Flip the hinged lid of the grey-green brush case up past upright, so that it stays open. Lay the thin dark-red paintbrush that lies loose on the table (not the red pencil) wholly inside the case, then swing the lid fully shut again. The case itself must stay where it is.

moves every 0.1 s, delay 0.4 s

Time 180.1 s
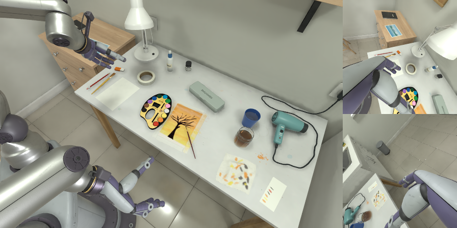C555 R490638288571547552516562423106t516488636i528615637m506616638r482616634 L448629407574566513558447438106t517512636i528385637m506384638r482384634

hold
Rt508504502i500504499m500501500
Rt541529501i502517492m500512499r500505499
Rt563562486i503527485m500527494r498516494
Rt555590463i504537472m500542482r497530486
Rt512596448i503526478m500539477r497530483
Rt484567460m500523484r497527479
Rm500512489r498516485
Rt486511495i500503496m500506494r499509490
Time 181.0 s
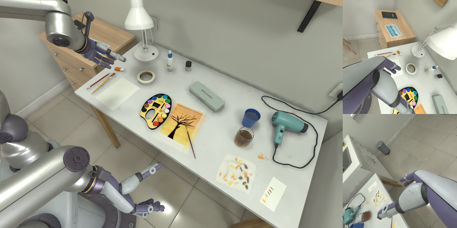C555 R490638288571547552516562423091t571528631i531636627m505635635r481626631 L448629407574566513558447438106t517512636i528385637m506384638r482384634

Rt492505499 Li500501500r500501500
R503503506498496499500 L507503501503503501500t500494501i499506501m500506500r501506500
R507508516496489497500 L517506503508509502500t500489501i499511501m500512500r501512500
R510512523494485496500t499501498 L524509505511512502500t500488501i499513500m500512500r501512500
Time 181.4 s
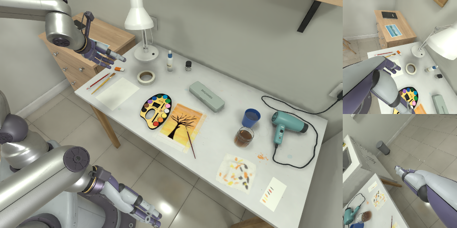C555 R490638288571547552516562423036t567610584i533656608m506668614r478659608 L448629407574566513558447438106t517512636i528385637m505384638r482384634

R510512525493484496500 L525510505512512502500t500488500i499511500m500512500r501512500
R511512525494484496500t500501499 L525510504513513502500t500489500i499510500m500511500r501511500
R511512525494483496500 L525509504513513502500t500495500i500502500m500502500r501506500
R511512525494484496500 L525509505512512502500t500483500i499509500m500506500r500504500
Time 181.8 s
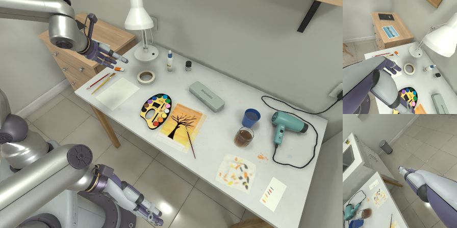C555 R492640292567547558526558423035t561613583i533659605m506670611r478660606 L453631408574567511553454429094t517504637i528394638m506393638r483393634

R511512525493484496500 L526510505513512502500t500498500i500502500m500503500
R510512524493484496500 L525510504513513502500t500489500i500506500m500505500
R510512524493484496500 L525510504512513502500t500506500i500499500m500501500
R511512524493485495500 L524510505512512503500
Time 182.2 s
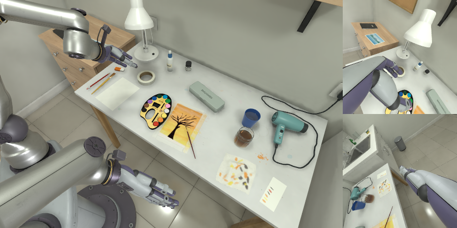C555 R496646304554550568549548427034t561614582i533659605m505670611r478660606 L464636410573567510539470413073t517493637i527403638m505402638r484404634

R511513523493485495500 L525511505512512503500i500498500m500499500
R510513523492485495500 L525511504512512502500
R510513523491485495500 L525512504513513502500
R510513523491485494500 L525512505513513502500
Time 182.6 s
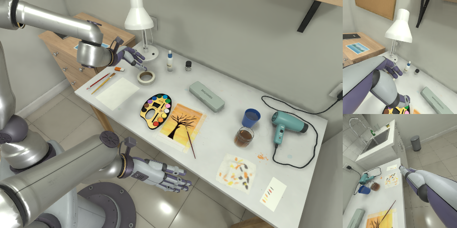C555 R500651316539555574568537437034t561614582i533659605m505670611r478660606 L476640413573568508521489403063t517486637i526408638m505407638r484405634

R509514522491486494500 L525513505512512502500
R508513521491486494500 L525514505512512502500
R509513521491486494500 L525514504513512502500
R509514521491487494500 L525515505513513502500
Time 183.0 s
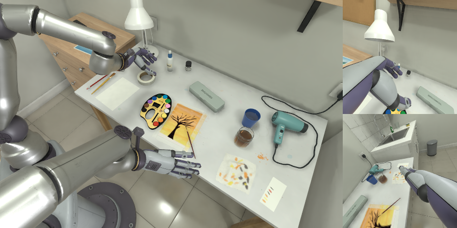C555 R504657326526562574584524451034t561614582i533659605m506670611r478660606 L487645414571570507501509400068t517491637i526407638m505406638r484405634

R508514521491487494500 L525515505512513502500
R508514521490487493500 L525515505512512502500
R508514520490487493500 L525516504512512501500
R508514520490487493500 L525517505512512501500
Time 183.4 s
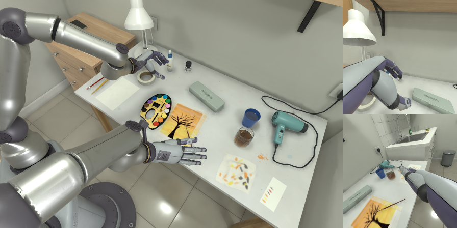C555 R507664336516570569594510468034t561614582i533659605m506670611r478660606 L498651416570571507482527406068t517491637i526407638m505406638r484405634

R508514519490487493500 L525517505512512502500
R507514519490487493500 L525517505513512502500
R506514519491488493500 L524518505513512502500
R507515520490488493500 L525519505512513502500
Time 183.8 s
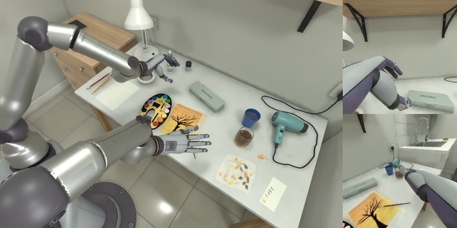C555 R511671345510579561599496488034t561614582i533659605m505670611r478660606 L509659418569572506463542417068t517491637i526407638m506406638r484405634

R507514520490488492500 L525518505512513501500
R507514519490488492500 L525518506513513501500
R506514520490487492500 L525518505513513502500
R507515519490487493500 L525518505512512502500
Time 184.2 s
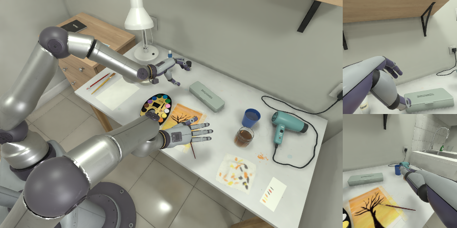C555 R513678353508587549599486509034t561614582i533659605m506670611r478660606 L520666420567574508446555436068t517491637i526407638m506406638r484405634

R506515520490487493500 L524517505511511501500
R506514519490488492500 L516511504508508501500
R507515520490488492500 L506505503
R507515519490488493500 L501499501
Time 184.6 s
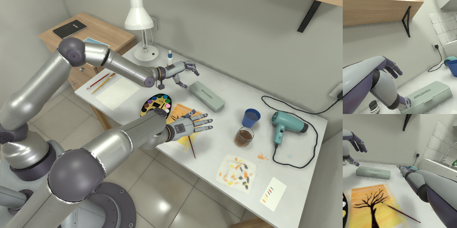C555 R516684361510592537592477531034t561614582i533659605m506670611r478660606 L531675422566575508433563459068t517491637i526407638m506406638r484405634

R507514518490488493500 L500500500500500499500
R505510514493490494500
hold
R501500501
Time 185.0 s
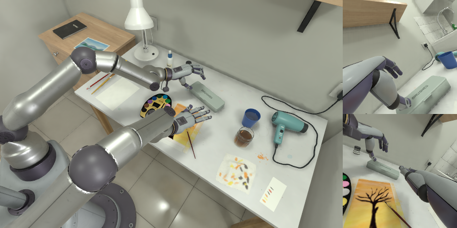C555 R519692369515596524582474551034t561614582i533659605m506670611r478660606 L537679424565575509429565472068t517491637i526407638m506406638r484405634

hold
R500500500 Li500499500
R498508507 L502510502498499502500
R494521518500499499500 L505525505495497505500
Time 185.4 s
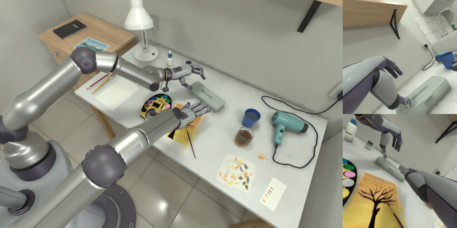C555 R520695373519597517574474562034t561614582i533659605m506670611r478660606 L537679424566575509429565472068t517491637i526407638m506406638r484405634

R491533527 L506537507493495507500
R490538532500499499500 L506539508493494508500
R491537532500499498500 L507531508494496507500
R494533530501499498500 L508518508496498505500
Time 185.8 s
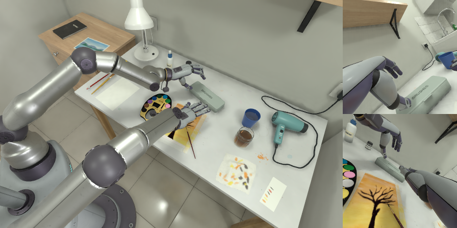C555 R520698375519597518574474562034t561614582i533659605m505670611r478660606 L538682424564577508428563470069t517491637i526406638m506406638r484405634

R501522524 L506510506497499504500
R508511517 L504509503496500504500
R510502509 L501506502497500503500
L500504501499500502500
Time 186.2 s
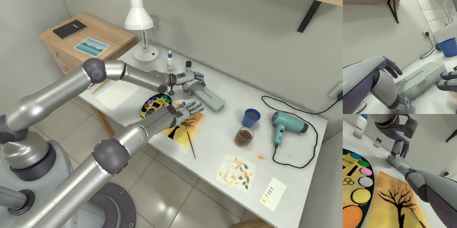C555 R515713388520596517572473564034t561614582i533659605m505670611r478660606 L540697427555584504425551459069t517491637i526406638m505406638r484405634

hold
Lt499502500
Li500499500
Lt499497500i500502500m500501500
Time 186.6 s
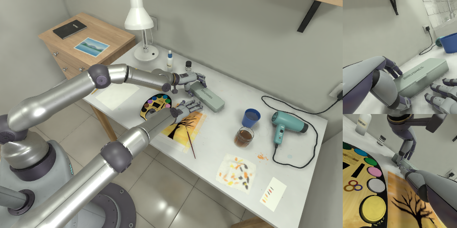C555 R518718394521596518572473564034t561614582i533659605m506670611r478660606 L542699428551586500422546457068t517490637i526406638m505406638r484405634

Lt499494500i500503500m500502500r500501500
hold
Lt500495500i500503500m500503500
Li500503500m500504500
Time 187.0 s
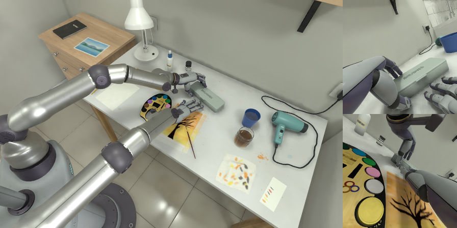C555 R518718394521596518572472564034t561614582i533659605m506670611r478660606 L542699429550586500422546457068t517490637i526406638m506406638r484405634

hold
Lt500495499m500505499
hold
Lt500494499i500502499m500506499
Lt500495500m500506500
R503501502 Lt499497500i500500499m500505500
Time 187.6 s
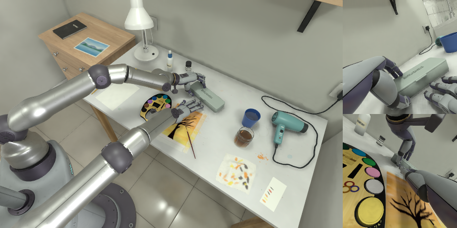C555 R518718394521596518572472564034t561614582i533659605m505670611r478660606 L542699429551586501422546457062t517487637i526411638m505406638r484405634

R507502505 Lt499498500i500498500
R509502506 Lt499499500
R508499506
R506496504 Lm500504500
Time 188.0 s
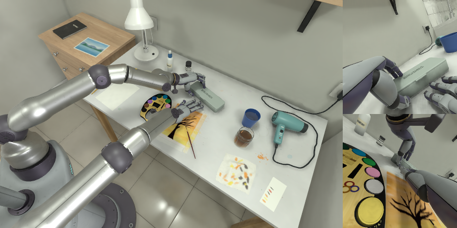C555 R518718395521596518572472564034t561614582i533659605m506670611r478660606 L542699429551586501422546457061t517487637i526413637m505406638r484405634

R503492502 Lt500496500i500501501
R501490501m500498502 Lt500495499i500501500m500505499
R500489501
R501490501m500499500
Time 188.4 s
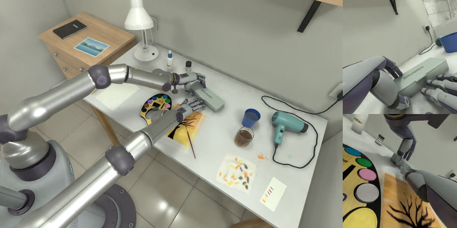C555 R521718397521596518572473564033t561614582i533659605m505670612r478660606 L542699429551586501422546457063t517487637i526411638m506406638r484405634

R502489501m500502497 Lt500498500
R502488502m500505494 Lt499500501i500499501m500505500
R503488502m500504496 Lr500501500
R502491502m500504496 Lt499500500r500501500
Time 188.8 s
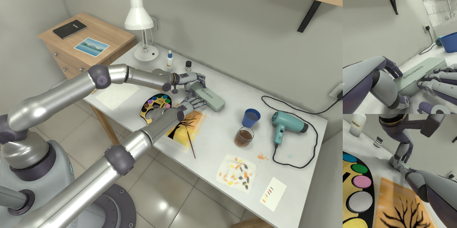C555 R522713398521596518572472564032t561614582i533659605m506666615r478660606 L542699429551586501422546457061t517486636i526412638m505405638r484405634

R501495501500499499500m500504495 Lt499497500i500503500
R501498501 Lt500494499i500505499m500506499
Rm500504494
Rm500504494 Li500504500r500501500
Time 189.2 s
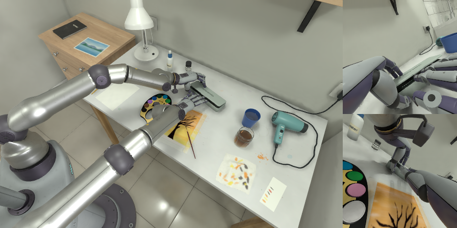C555 R522709398520596518572473564033t561614582i533659605m506668613r478660606 L542699429551586501423546457063t517487637i526409638m506405638r484405634

L499503498t500498500i500502500m500503500
Rm500504495 L499499498500500499500t500501500i500500501m500500501r500499500
R501498501m500505494 L499495497500500498500t500502500i500499500m500499500
R502495502500500500500m500504495 L499492498500500498500t500502500i500499500m500498500r500498500
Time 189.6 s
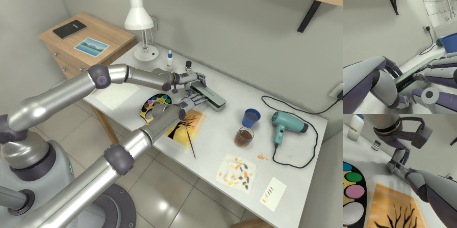C555 R523709398521596518572472564033t561614582i533659605m505669611r478660606 L542699429551586501423546457062t517486637i526409638m506405638r484405634

R503493502m500502498 L499490498501500497500t500503501i500498500m500497500r500497500
R503493502m500497504 L499491498501500497500t500505500i500499500m500499500r500499500
R504502502500500497500m500496505 L500489499501500497500t500507500i500496500m500496500r500496500
R505517501500501492500m500497504 L501489501501500497500t499501500i500499500m500501500r500501500
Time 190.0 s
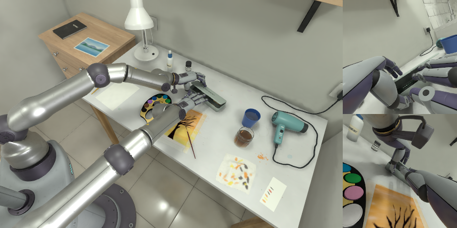C555 R523707399521596518572472564035t561614582i533659605m506674606r478660606 L542697428553585501424548457065t517487637i526407638m505404638r484404634

R505525501501501490500 L503490502501500496500m500501500r500505500
R504523502501501491500 L504491504501499495500t500494500i500503500m500503499r501508500
R502521502500501492500 L505492506501499495500t500499500i500502500r500502500
R502515502500501494500 L506493507501500495500t500496500i500504500m500506500r500504500
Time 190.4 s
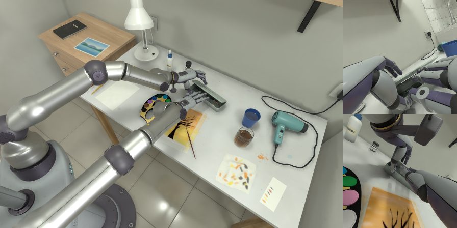C555 R525709399526595518570468564034t561614582i533659605m505671610r478660606 L542692428557582502426553458074t517493637i527404638m505401638r484401634

R501510501 L505491507501500495500t500492500i499509500m500510500r500505500
Rm500498502 L504487507501499495500t500490500i499511500m500512500r501510500
L506484507501499496500t500490500i499512500m500512500r501512500
Rm500496505 L508485509501500496500t500496500i499506500m500510500r501510500
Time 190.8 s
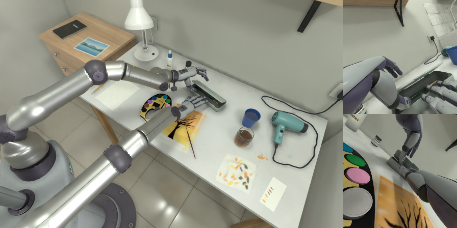C555 R527717400537591519567459562034t561614582i533659605m506672609r478660606 L544688430563578504431558458067t517489637i526407638m505405638r484407634

R499502499 L510488511501500496500t500504500i499506500m500512500r501511500
L512492513501499496500i499506500m500505500r500505500
Rm500495506 L515496513i499506500m500505500r500505500
Rm500495507 L515498514500500498500t500496500i500502500m500501500
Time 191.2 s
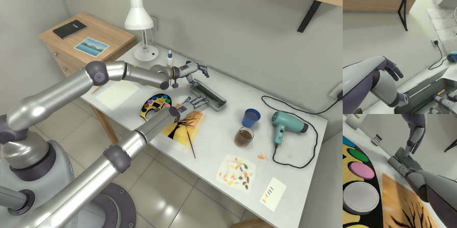C555 R528718401538590520567458562035t561614582i533659605m505673607r478660606 L547682434568573505435563458042t517479637i525420638m505420638r486420634

Rm500494507 L510500510500500498500t500491499i500502499m500502499
Rm500494507 L504501505t500486498i500505498m500503499
R497497496m500495506 L498497497t500487498i499507498m500504499
R496488493m500494507 L489493490
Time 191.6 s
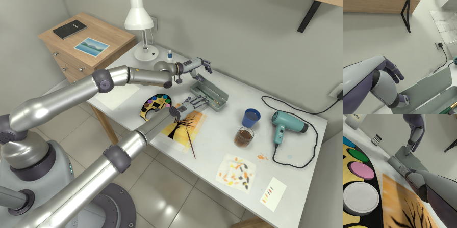C555 R528718401539590520566458562035t561614582i533659605m505672608r478660606 L553679439570571506437566459041t517484637i524426638m505427638r486427634

R495481488m500494507 L483488485t501494499i500504500
R494479475499501501500m500498502 L481489484t500503501i500496501m500497501
R493482462m500503497 L482489483m500497501
R493481454501500501500m500504495 L487492488t500500501i500498501m500499501
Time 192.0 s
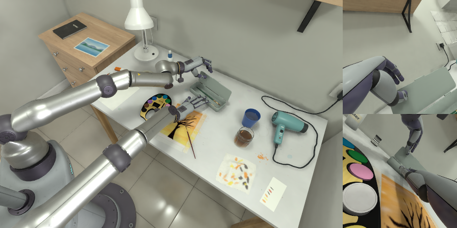C555 R527716399538590520567458562033t561614582i533659605m506668613r478660606 L552677438572570506438567459021t517469635i524432636m506431637r486428634

R492480450502500501500 Lt500499501i500499501m500499501
R492479448503500501500 Lt500498500m500501500
R492480448504500500500 Lm500499500
R495486463503500500500 L499500499
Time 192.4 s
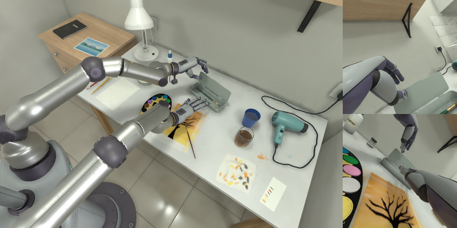C555 R525707385538590521567458561033t561614582i533659605m505669613r478660606 L545673432572569507439567458025t517471636i524429637m505429638r486428634

R498495485
hold
hold
hold
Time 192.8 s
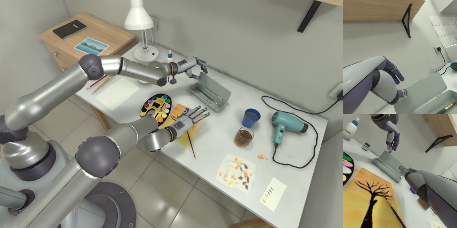C555 R522698366538588527566454559033t561614582i533659605m506670611r478660606 L544673432571570506438567459023t517469636i524429638m505428638r486428634

hold
Lt499500501i500499500
Lt499507502i501491502m500505497r500502499
Lt499521503i502481503m500516490r501513493
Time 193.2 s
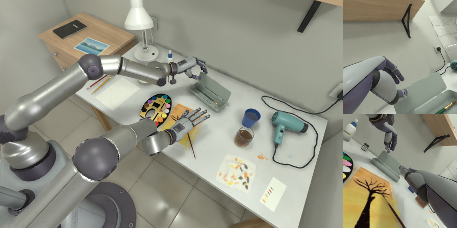C555 R522698365538589527566454559033t561614582i533659605m506670611r478660606 L544673432571570506438567458024t517469636i524429638m506428638r486428634

Lt500530501i503466501m500529474r502528480
Lt501532498i503468498m500526473r502532468
Li502480497m500517478r502527464
Lt500514497i501489497m500507488
Lt500508498m500504492r500506487
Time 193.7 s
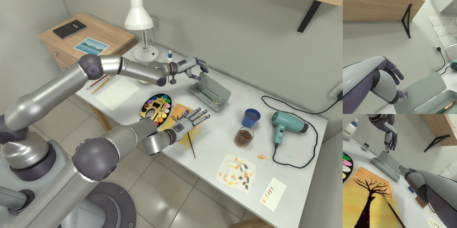C555 R522698365538589526566454559033t561614582i533659605m505670611r478660606 L544673432571570506438567458038t516482639i525415641m506439632r487436630

Li500497499m500502493r500502495
R500499498 L500501499501500500500t500495501i500504501
R497492482502500500500 L498503487503498501500t500488501i499510501
R495484464504500500500 L495507472504495502500t500484501i499513501r500500499
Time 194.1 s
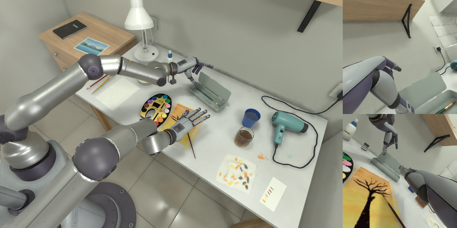C555 R522698365538589526566454559033t561614582i533659605m505670611r478660606 L544673432571570506438567458068t517509636i528387638m505462605r489468592

R494480453505499500500 L492509460506493504500t500488500i499511500
R493480451505499501500 L489513455508491506500t500491498i499510500
R493479449506499501500 L488513451507492507500t500491491i499509493
R493479448506499500500 L488515451506493509500t500486481i499510488
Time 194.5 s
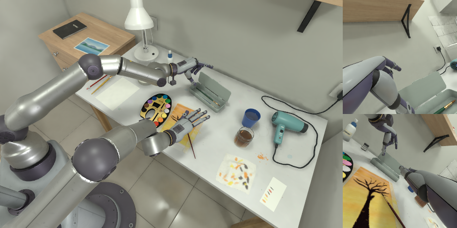C555 R521695359538588528566453558033t561614582i533659605m506670611r478660606 L544674428571570510439568459058t517503637i528393639m506463599r489469589

R493479448505499500500 L489515452504496511500t500489482i499511480
R493479450505499501500 L489516454501498514500t500490486i499511481
R493479449506499501500 L489516456498501516500t500491492i499511487
R494479449506499500500 L491516460495503516500t500489496i499510495
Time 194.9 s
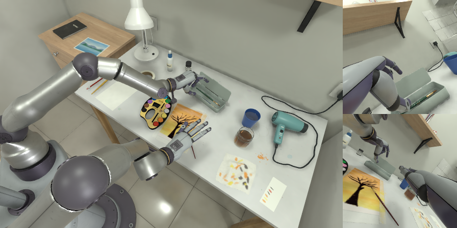C555 R518686338537585537565448555033t561614582i533659605m505670611r478660606 L538680409563574525438567458037t517488632i526407635m506463599r489469588

R494479448505499500500 L492515465494504517500t500491498i499509499
R493479449505499500500 L493514470493505517500t500496499i499505500
R493479449506499500500 L494513472492506516500i499505500
R493479449506499501500 L494513474492506515500i500504500
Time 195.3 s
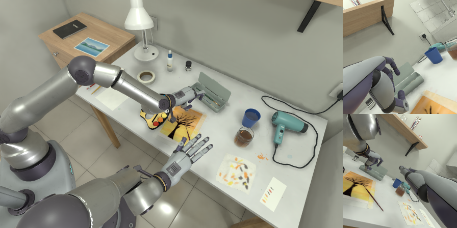C555 R515676316536582545565444551033t561614582i533659605m505670611r478660606 L533687390546585526427553458015t517474614i526421615m506463599r489469588

R494479448505499501500 L494513474492506515500t500499500
R494479449505499500500 L495513475492506515500t500501500i500501499
R494480451506500500500 L496513476492506514500t500498499i500503498m500501497r500501498
R493482457505499501500 L496511479493505513500t500501500i500501500m500501500r500500501
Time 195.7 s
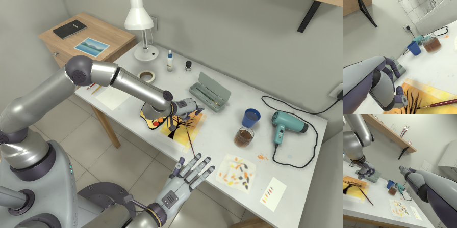C555 R512667294535578552564439547033t561614582i533659605m506670611r478660606 L529694376526595515414530459005t517468613i525429614m506463599r489469588

R496489473503499501500 L497507487495503508500t500499500i500502500m500501499r500500499
R499496490 L498503496t500499501i500499501m500500501r500500501
hold
hold
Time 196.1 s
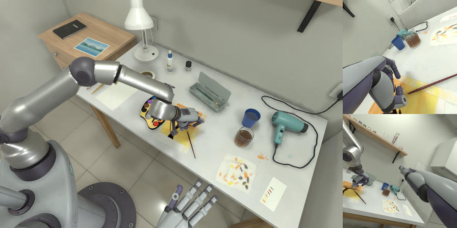C555 R510657272534573559564436543033t561614582i533659605m505670611r478660606 L526699364506600503407506465003t517467612i525432613m505464597r489470587

hold
hold
L498511500500502500500
L497521499500503500500
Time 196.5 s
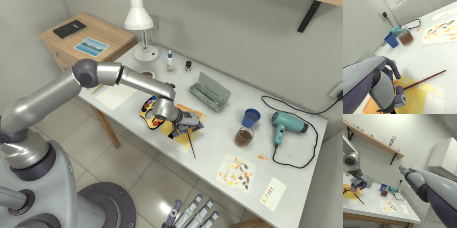C555 R509655268533572561564435542033t561614582i533659605m505670611r478660606 L526700362501600500406501466002t517466613i525432614m506464598r489470588

L497521499500503500500
L499515499
L500512501
L500510500
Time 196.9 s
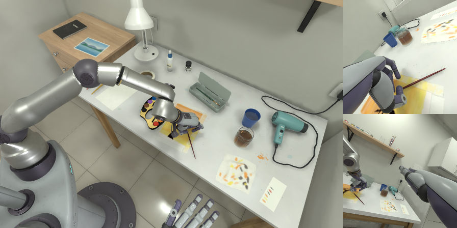C555 R509655268533572560564435542033t561614582i533659605m505670611r478660606 L525705362501600500405501469002t517466613i525432614m506464598r489470588

L500506500
hold
Li500499501
hold
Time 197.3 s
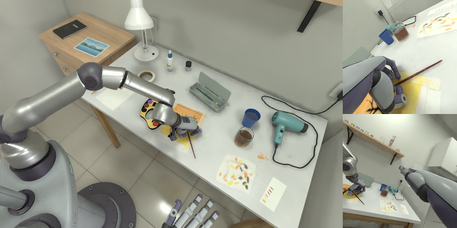C555 R509655268533572560564435542033t561614582i533659605m505670611r478660606 L525710362501600500405501470002t517466613i525432614m505464598r489470588

Li500500501
Li500504501
hold
Li500499500
Lt500497499i500501499m500500499r500500499
Lt501495498i500503498m500501496r500501496
L499503500t501494498i500505498m500502495r500502495
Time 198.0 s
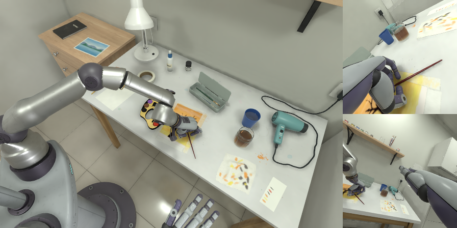C555 R509655268533572560564435542033t561614582i533659605m505670611r478660606 L525710362502600500405501470001t517466613i524434614m506464598r489470588

Lm500502495r500501495
Lm500502495r500501495
Lt500497500i500502500m500502495r500501495
Lt500497500m500502495r500501495
Lt500497500i500502500m500501495r500501495
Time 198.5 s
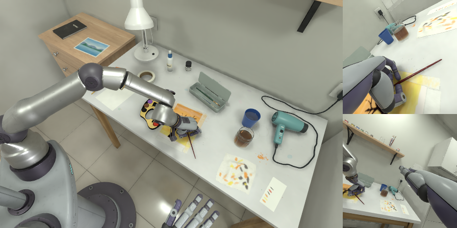C555 R509655268533572560564435542033t561614582i533659605m506670611r478660606 L524711362501600500405501470000t518462611i524438612m505466593r489471584

Lt500496500i500502500m500501495r500501495
Li500503500m500501495r500501495
Lm500501495r500500496
Lt501496499m500500496r500500497
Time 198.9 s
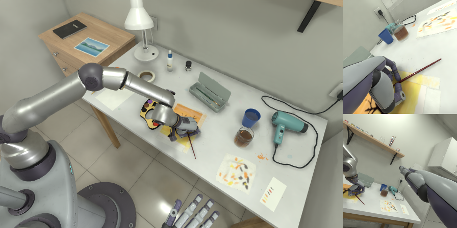C555 R509655268533572560564435542033t561614582i533659605m506670611r478660606 L525711362501600500405501470000t517459611i524440612m505468587r489472577

Li500502499m500500497r500499497
Li500503499m500499497
hold
Lt500496499
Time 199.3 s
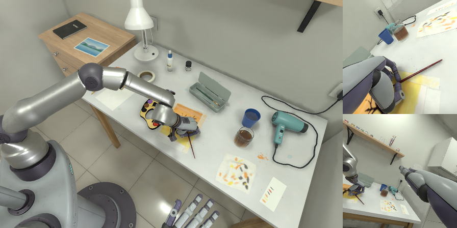C555 R509655268533572560564435542033t561614582i533659605m506670611r478660606 L525711362501600500405501470000t517458611i524441612m506469581r489473572

Lt500495498
L500500500
L500497501
L500494501
